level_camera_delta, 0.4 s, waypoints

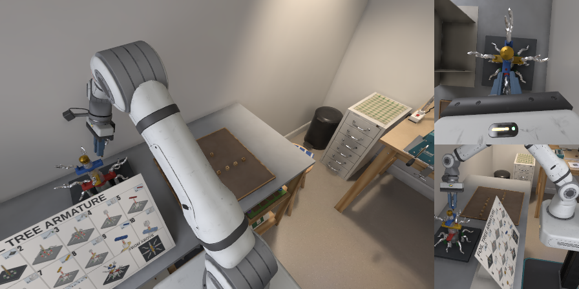R -425 558 505, -29 91 -29, -69 1 73, 13. Base. Camera 781, 0 72 69, 100 0 0

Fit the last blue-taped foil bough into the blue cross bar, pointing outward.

R488504487500500500499 B500500499
